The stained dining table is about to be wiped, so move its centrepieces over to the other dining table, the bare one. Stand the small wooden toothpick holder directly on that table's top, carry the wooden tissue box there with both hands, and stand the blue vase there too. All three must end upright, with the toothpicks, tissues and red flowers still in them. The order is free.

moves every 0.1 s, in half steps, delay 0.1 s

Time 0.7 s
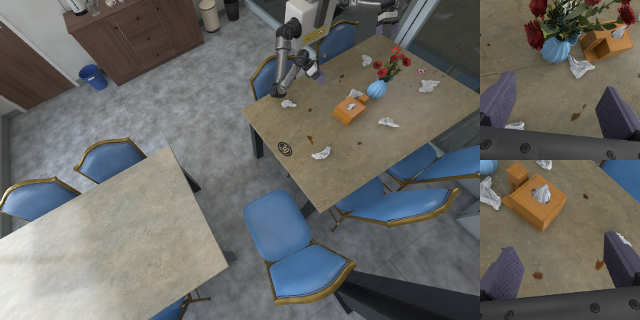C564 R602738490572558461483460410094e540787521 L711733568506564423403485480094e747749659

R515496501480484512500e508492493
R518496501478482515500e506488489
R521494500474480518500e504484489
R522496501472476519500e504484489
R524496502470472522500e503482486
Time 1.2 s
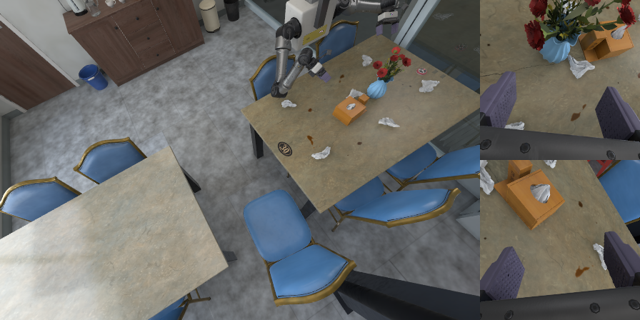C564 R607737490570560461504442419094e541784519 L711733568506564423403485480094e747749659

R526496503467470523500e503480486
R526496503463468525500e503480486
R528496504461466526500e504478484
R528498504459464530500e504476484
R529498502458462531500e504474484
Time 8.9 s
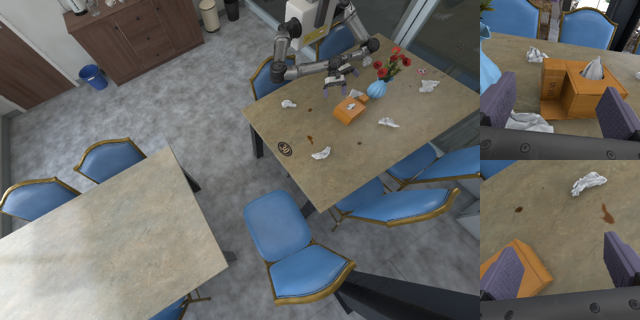C564 R621754469507561421400500490094e536728502 L663774521543504410410500457094e714781602

B500508500
B500509500
B500509500
B500510500
B500510500
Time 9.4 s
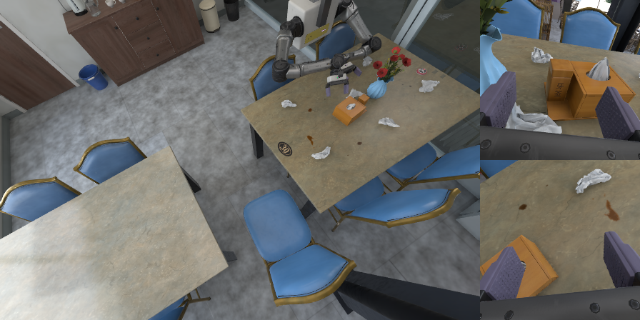C564 R625754472508561421400500490094e539728504 L667774523543504410410500457094e718781604

B500510500
B500509500
B500508500
B500507500
B500506500
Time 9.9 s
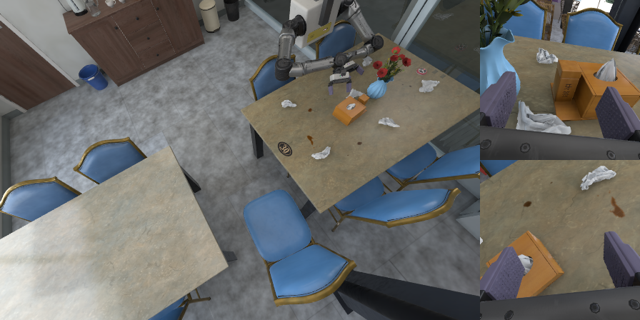C564 R629754474507561421400500490094e543728506 L671774526543504410410500457094e722781606

B500504500
hold
hold
B500500500
B500501500
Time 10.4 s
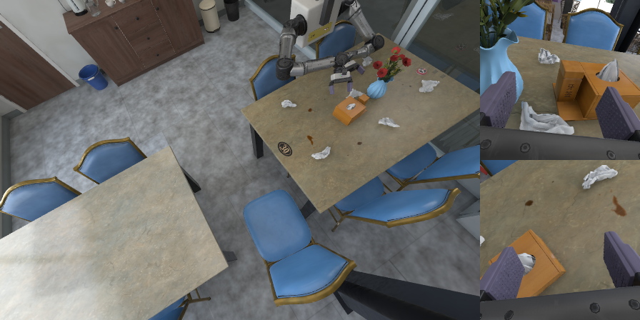C564 R630754475507561421400500490094e545728507 L672774526543504410410500457094e724781607

hold
B500502500
hold
B500502500
B500503500
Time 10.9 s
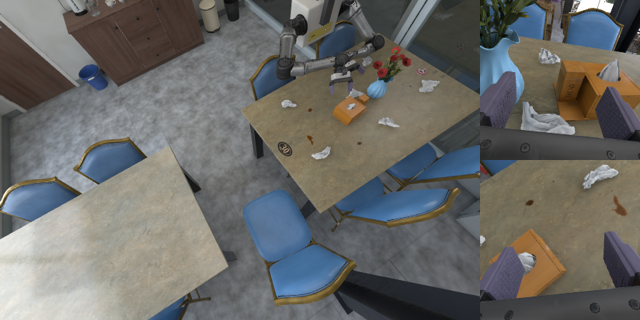C564 R631754475508561421400500490094e545728508 L673774527543504410410500457094e724781607

B500503500
B500503500
B500504500
B500504500
B500504500
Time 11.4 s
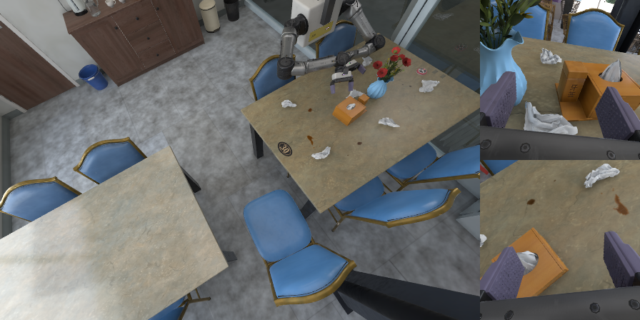C564 R632754476507561421400500490094e547728508 L675774528543504410410500457094e726781608

B500504500
B500504500
B500505500
B500505500
B500505500
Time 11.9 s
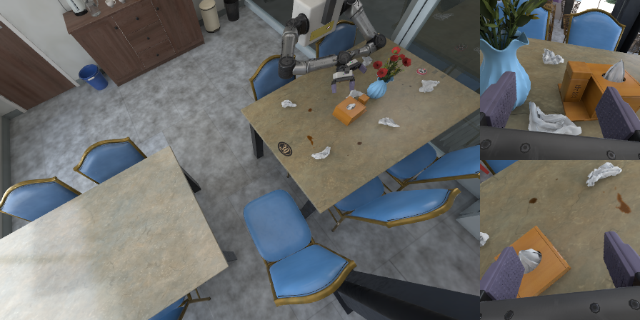C564 R634754477507561421400500490094e549728510 L677774529543504410410500457094e728781609

B500505500
B500505500
B500505500
B500506500
B500506500
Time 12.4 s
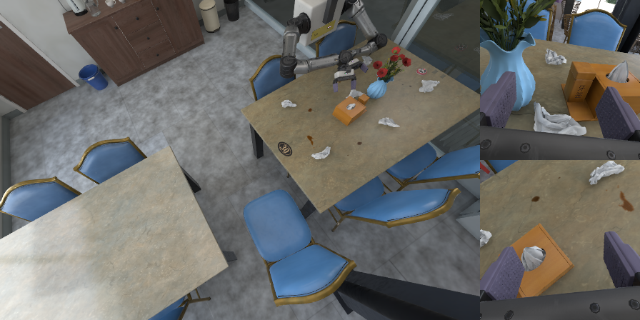C564 R637754479507561421400500490094e551728511 L679774530543504410410500457094e730781611

B500506500
B500505500
B500505500
B500505500
B500506500
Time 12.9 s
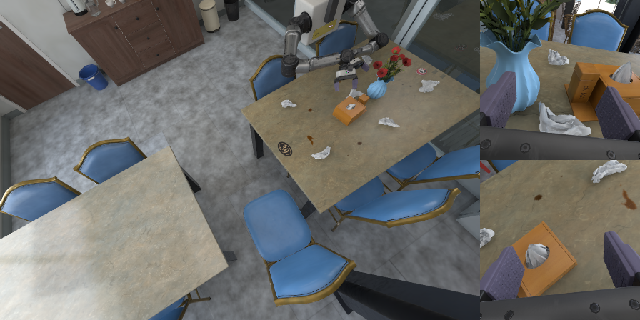C564 R639754480507561421400500490094e554728513 L681773531543504410410499457094e733781612

B500506500
B500506500
hold
hold
hold
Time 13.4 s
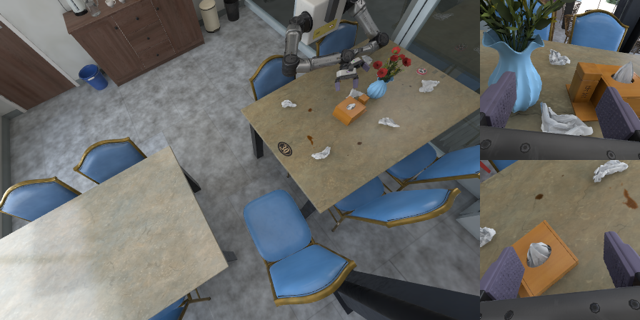C564 R640754481507561421400500490094e555728513 L682774532543504410410499457094e734780613

hold
hold
hold
hold
hold
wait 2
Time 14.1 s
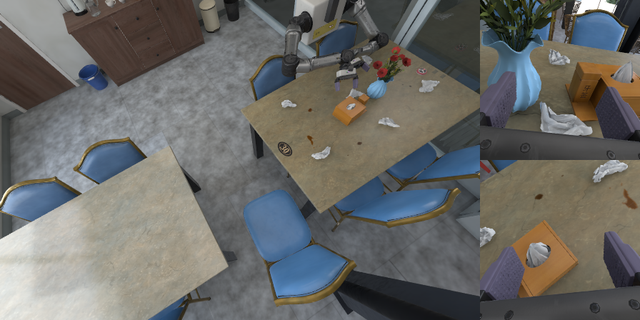C564 R640754481507561421400500490094e555728513 L682774532543504410410499457094e734781613

R507502504 L507500504
hold
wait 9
R505496503 L507496504
R505488503 L507488504
R507482504e500482500 L508482502e500480500
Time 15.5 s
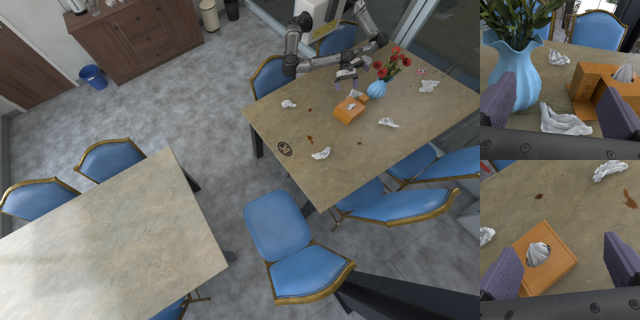C564 R640754481507561421400500490094e555728513 L682774532543504410410499457094e734781613

R508484502e500480500 L508482502e499478502
R504492500
hold
hold
hold
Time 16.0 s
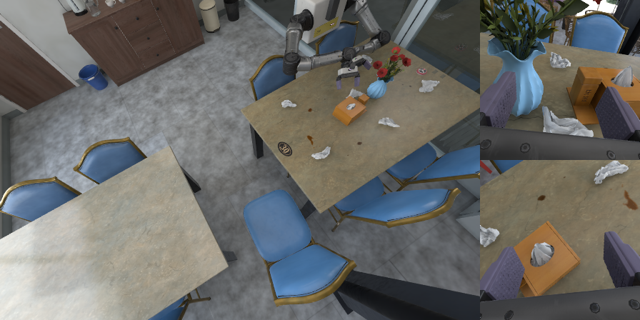C564 R641751481508561421400500490094e556725513 L683771533543504410410500457094e734778614

hold
hold
Re500496500 Le498494504
Re500490500 Le498488508
Re500484500 Le497482510
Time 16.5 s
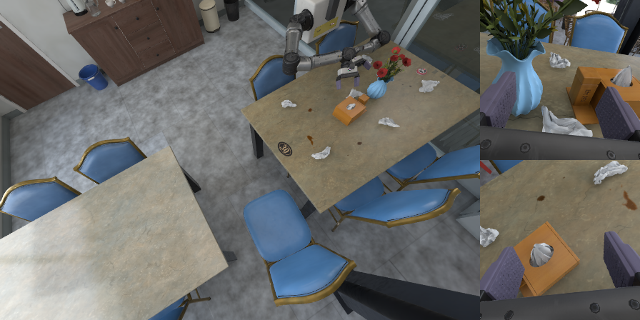C564 R640751481507561421400500490094e555724513 L683770532543504410410500457094e734777614

Re500482500 Le496480511
Re500482500 Le497480510
Re500484500 Le495482509
R500502500e500488500 Le496486507
R500498500 L500500500
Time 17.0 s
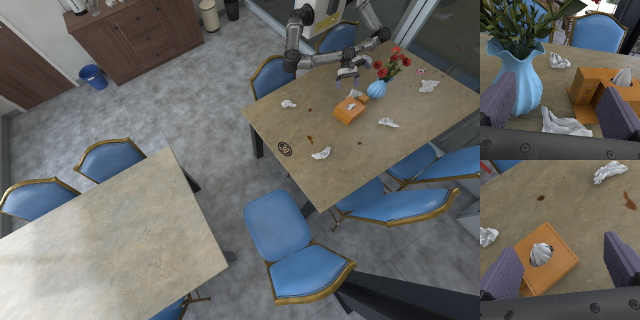C564 R640751481507561421400500490094e555720513 L683770532543504410410500457094e733772616

hold
hold
R500500500
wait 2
B500503500
B500514500
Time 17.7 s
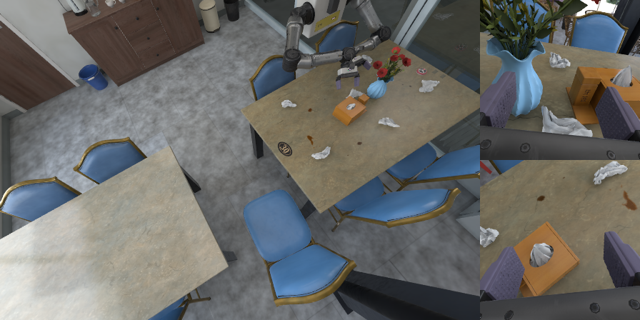C564 R640751481507561421400500490094e555719513 L683770532543504410410500457094e733771616

B500529500
B500539500
B500539500
B500529500
B500513500
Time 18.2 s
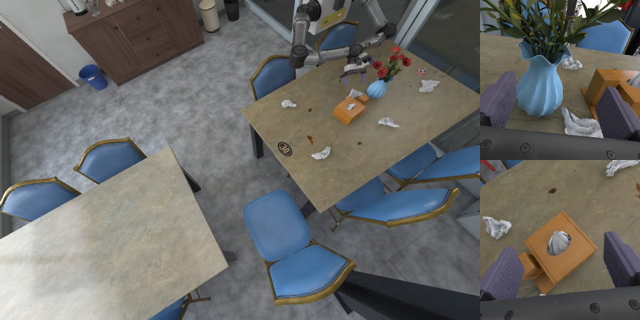C564 R654751489508561422400500490094e568719521 L696770540543504410410500457094e745771624

hold
hold
hold
hold
hold
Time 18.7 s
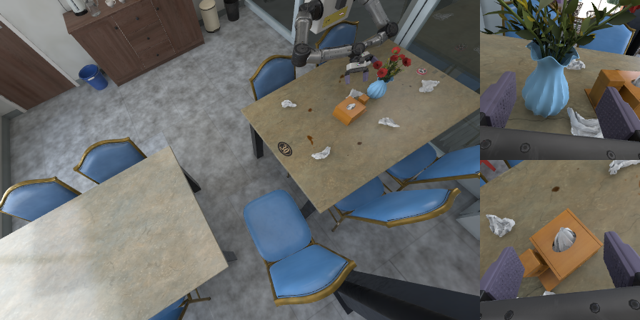C564 R655751490507561421400500490094e571719523 L698770541543504410410500457094e748771625

hold
hold
hold
hold
L508508489
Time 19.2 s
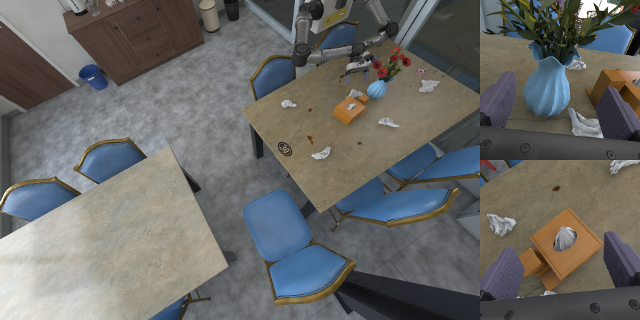C564 R656751490507561421400500490094e571719523 L698770541543504410410500457094e748771625

L517516473
L531528451
L544538433
L550536420
L551530416
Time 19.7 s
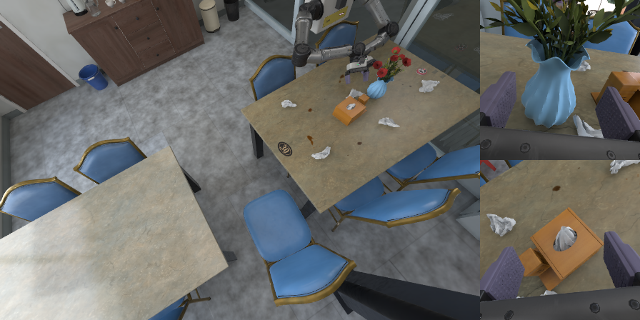C564 R656751490507561421400500490094e571719523 L704776532543504410410500457094e748770625

L542518423
L532508438e489482471
L519504460500500500500e494484478
L510502478
hold
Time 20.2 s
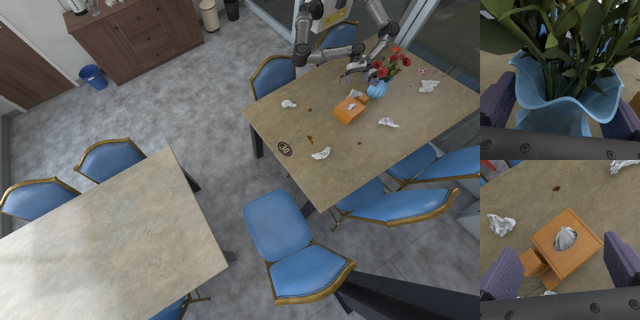C564 R656751490507561421400500490094e571719523 L714781514543503410410500457094e745766618

L501500498
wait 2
L500500500500500500460
L500500500500500500460
L500500500500500500460
L500500500500500500460
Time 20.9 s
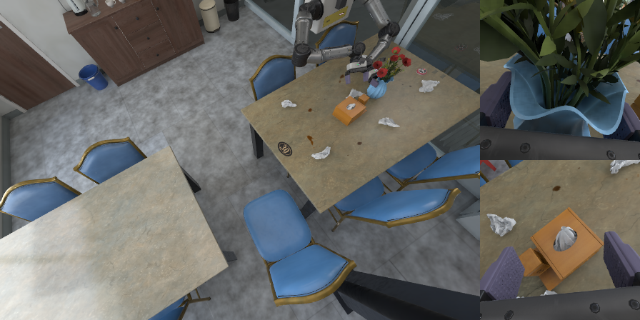C564 R656751490508561421400500490094e571719523 L715781513543503410410500457092e745766617

L500500500500500500460
L500500500500500500460
L500500500500500500490
L500498500500500500490
L500498500500500500490
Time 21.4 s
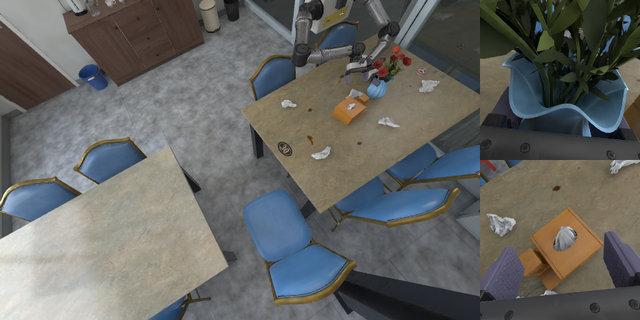C564 R656751490507561421400500490094e571719523 L715781513543504410410500457068e745766617

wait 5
L500494500
L503484499
L512470502501496498500
L525460509501490498500
L548450517498482499500
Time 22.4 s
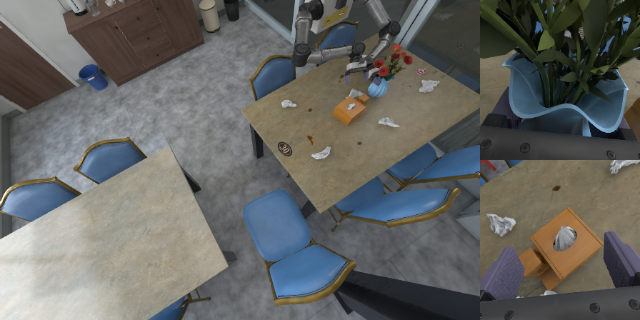C564 R656751490507561421400500490094e571719523 L716777513544504410410500456068e746765617

L568444526498476499500
L583442532500470500500
L588444535500468500500
R504504500500504500500 L592450537500468500500
R509508500500510500500 L593456538500466500500e530476516
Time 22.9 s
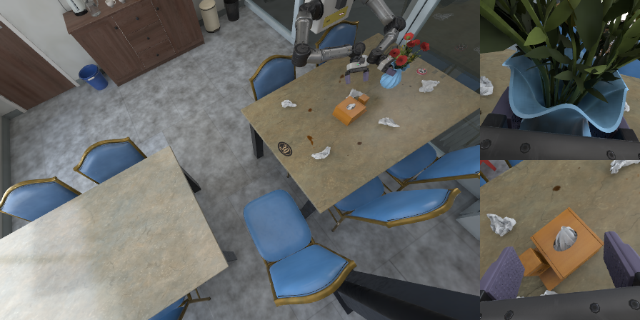C564 R656751490508561421400500490094e571719523 L734763520563503423423501437068e754760621

R521516500500520500500 L595462539498464499500e525478516
R530524500501528498500 L597470540498464499500e523482517
R537530504501534498500 L600474541500464500500
R538532505502536501500 L600476541500464500500
R538532505502538501500 L598478542500462500500
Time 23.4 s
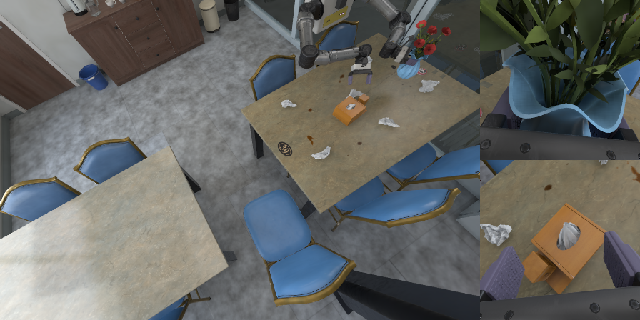C564 R661756490492562422401501511094e584722521 L760754531585503447447501415068e761755626

R538530502500538500500 L596478541500462500500
R537532504501538498500 L596476541500464500500
R538532505501538498500e582514513 L596476541500464500500
R540534506500538500500e587496516 L597476544498464499500
R541532504500536500500e585488519 L597476544498464499500
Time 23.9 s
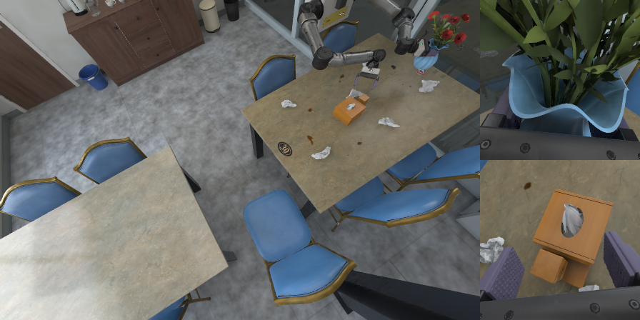C564 R672765491466563431411500545094e606728523 L786748542598503479479501402068e765751630

R538530505501536498500e583488523 L595476543500464500500
R537532507503536499500e585490528 L593476542500464500500
R538530505503536499500e584496535 L590476540500466500500
R537528504501534498500e577504538 L582480538500468500500
R528520504501526498500e560504533 L562484529500476500500
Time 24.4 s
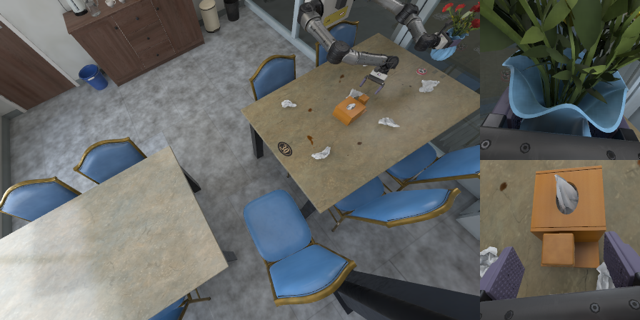C564 R682774493444564447431500573094e629726530 L812741554599503512512500401068e768745629

R517514502500516500500e541500525 L538490518500484500500
R506506501e521500512 L515496506
L503500499
L498500499
hold
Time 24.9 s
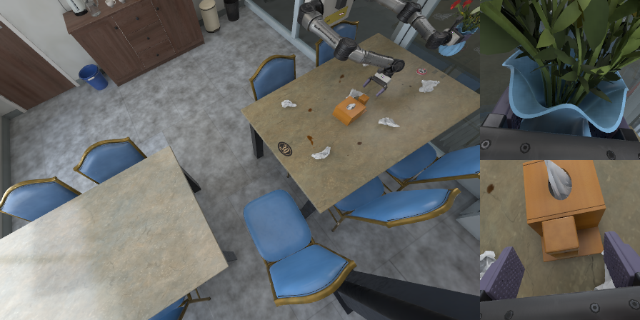C564 R686777493438564455442500581094e639727535 L821739558597503525525500403068e767742627

hold
hold
hold
hold
hold
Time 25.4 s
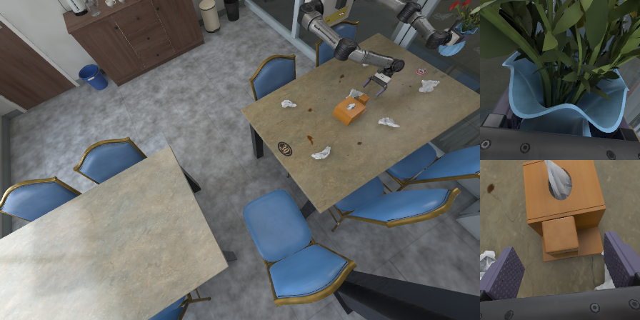C564 R686777493438564455442500581094e639727535 L821739558597503525525500403068e768742628

R498514499
R497532496
R494558494
R489576492
R485582490
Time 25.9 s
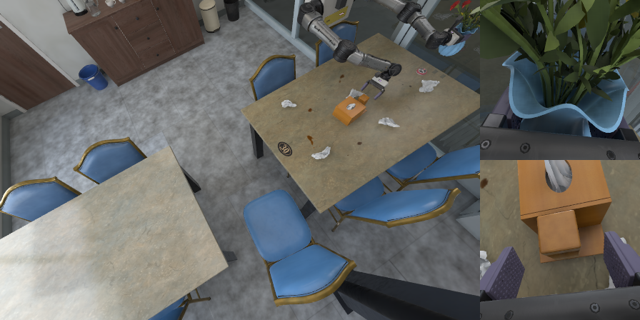C564 R685786492438564455442500581094e640731536 L821739558597503525525500403068e768742628

R483578486
R481560485
R483542486
R486524488
R492512493
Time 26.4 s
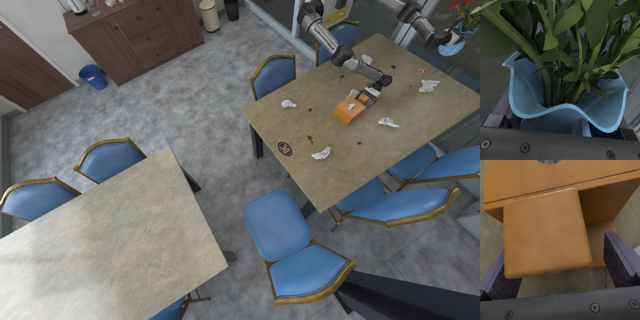C564 R680803489438564455442500581094e640742540 L821739558597503525525500403068e768742628

hold
R498502499
R500500500
hold
R500500500501500498460
R500500500501500498460
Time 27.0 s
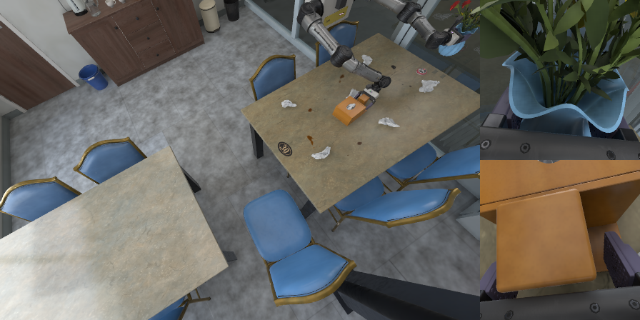C564 R680804488438564455442500581094e639743540 L821739558597503525525500403068e768742628

R500500500500500500460
hold
hold
R500500500500500500460
R501500498500500500460
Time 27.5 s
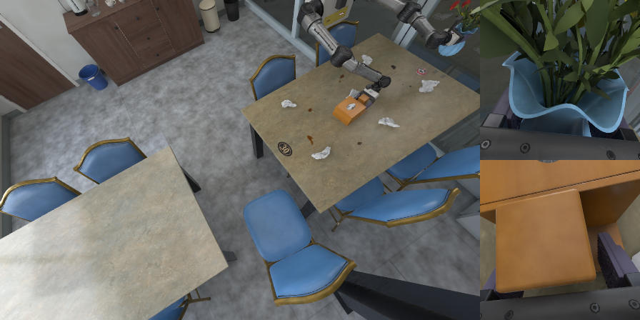C564 R680804488438565455442500581076e639743539 L821739558597503525525500403068e768742628

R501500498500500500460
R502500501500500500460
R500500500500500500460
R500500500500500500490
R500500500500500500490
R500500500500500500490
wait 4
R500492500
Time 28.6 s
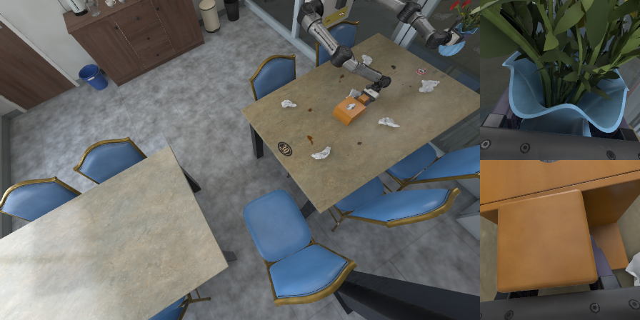C564 R680804488438565455442500581050e639743540 L821739558597503525525500403068e768742628

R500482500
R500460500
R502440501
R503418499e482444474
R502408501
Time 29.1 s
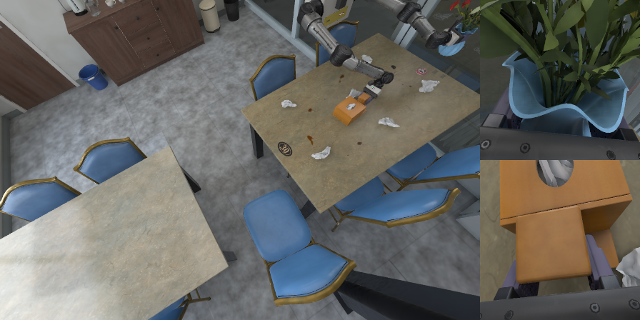C564 R680794489438565455441500581051e637738536 L821739558597503525525500403068e768742628

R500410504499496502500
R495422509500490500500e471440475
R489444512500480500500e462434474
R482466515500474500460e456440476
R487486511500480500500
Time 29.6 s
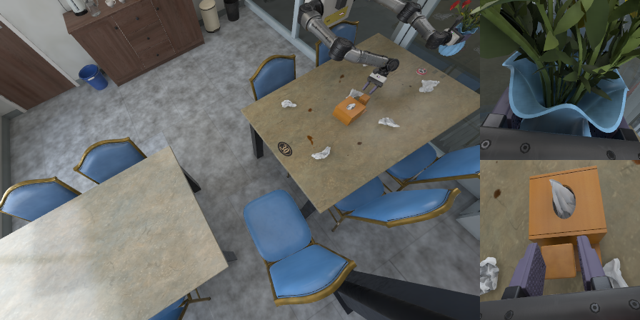C564 R678774491444564448433500574040e629721529 L821739558597503525525500403068e768742628

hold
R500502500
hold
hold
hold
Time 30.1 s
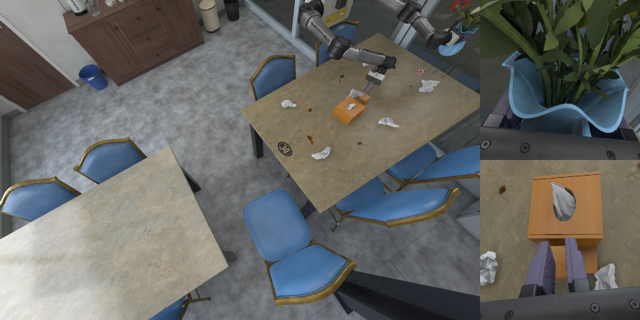C564 R677773492447564445428501570011e625717527 L821739558597503525525500403068e768742628

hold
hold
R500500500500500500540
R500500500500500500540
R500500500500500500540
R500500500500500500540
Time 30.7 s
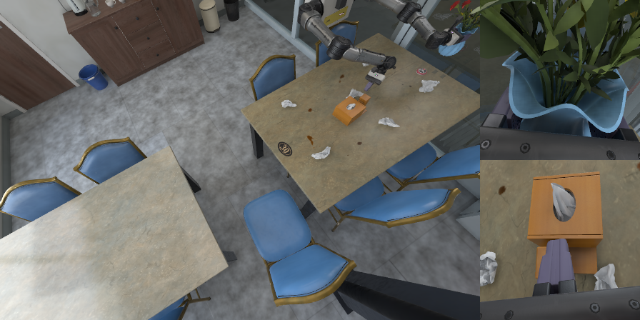C564 R677773492447564445428501570001e625717527 L821739558597503525525500403068e768742628

R500500500500500500540
R500500500500500500540
R500500500500500500540
R500500500500500500540
R501500498500500500540
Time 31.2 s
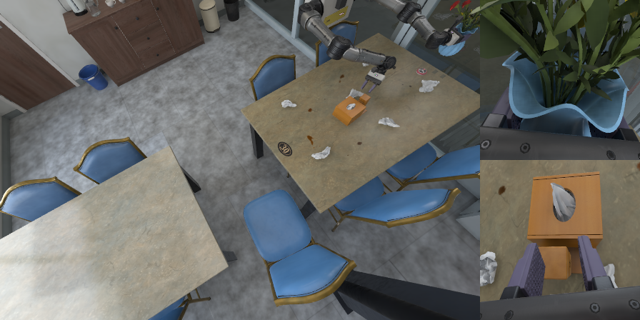C564 R677773492447564445428501570046e625717527 L821739558597503525525500403068e768742628

R501498498500500500539
hold
R502500501
hold
hold
